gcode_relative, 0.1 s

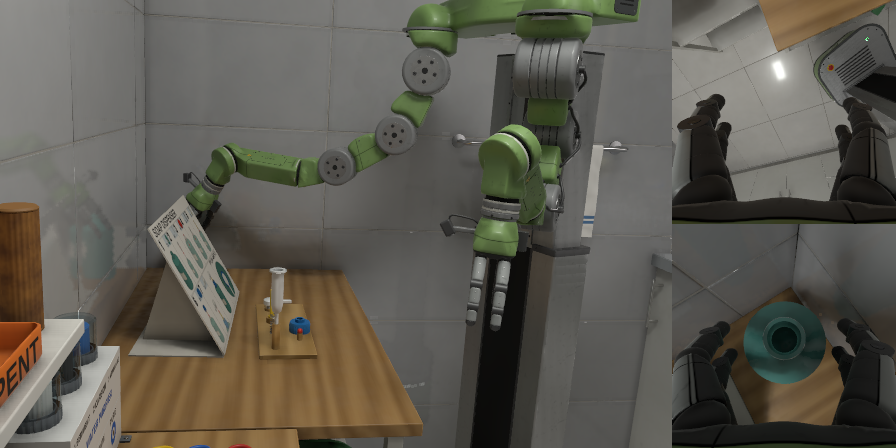R 566 -643 927, 36 -44 -82, -78 -63 0, 120, tips 18 -68 146, 18 68 147, -18 68 147, -18 -68 147. L 318 350 987, 8 0 -100, -67 -74 -6, 126, tips 18 74 147, 18 -74 147, -18 -74 147, -18 74 147. Base. Camera 991 1092 1308, -46 -87 -20, -89 46 5

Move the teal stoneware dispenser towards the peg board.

T1 G91 G1 X0.2 Y-0.1 Z-6.8 A0.0 B0.0 C0.0 S100.8
T1 M100 (thumb) 0.0 4.6 0.0
T1 M100 (index) 0.0 -4.8 0.0
T1 M100 (middle) 0.0 -4.8 0.0
T1 M100 (ring) 0.0 4.7 0.0
